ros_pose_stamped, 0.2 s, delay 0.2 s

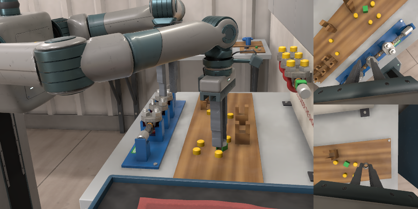R 734 -202 74, 1 -1 -100, -20 -98 0, 23. L 551 39 121, 0 0 -100, -52 -85 0, 35. Camera 818 -1006 447, -27 91 -33, 96 26 -6
right_pose: {position: {x: 0.7344, y: -0.2015, z: 0.0738}, orientation: {x: 0.995, y: -0.098, z: 0.006, w: 0.003}}
right_gripper: {position: 0.0231}
left_pose: {position: {x: 0.5507, y: 0.0391, z: 0.1206}, orientation: {x: 0.963, y: -0.270, z: 0.001, w: 0.000}}
left_gripper: {position: 0.0352}

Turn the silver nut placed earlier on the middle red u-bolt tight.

right_pose: {position: {x: 0.6416, y: -0.1157, z: 0.1001}, orientation: {x: 0.992, y: 0.128, z: 0.001, w: 0.003}}
right_gripper: {position: 0.0011}
left_pose: {position: {x: 0.6238, y: 0.1200, z: 0.1303}, orientation: {x: 0.971, y: -0.240, z: 0.000, w: 0.000}}
